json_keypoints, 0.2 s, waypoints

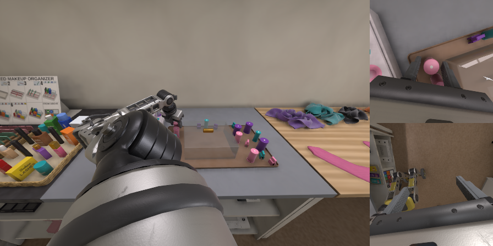R 281 -412 1223, 0 0 -100, 0 -100 0, 110. L 206 642 854, 28 25 -93, 67 -74 0, 47. Base. Head 71 36. Camera 68 83 1274, 26 77 -58, 95 -32 0
{"right": {"points": [280.8, -412.3, 1343.3, 280.8, -347.3, 1223.4, 280.9, -477.3, 1223.3]}, "left": {"points": [172.9, 611.7, 965.2, 228.9, 616.8, 854.0, 184.0, 666.8, 854.0]}, "base": [0.0, 0.0, 0.000], "head": [1.243, 0.621]}

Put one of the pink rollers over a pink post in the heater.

{"left": {"points": [173.0, 611.6, 965.5, 215.7, 631.6, 854.3, 197.5, 651.8, 854.2]}, "base": [0.1, 0.0, 0.000]}
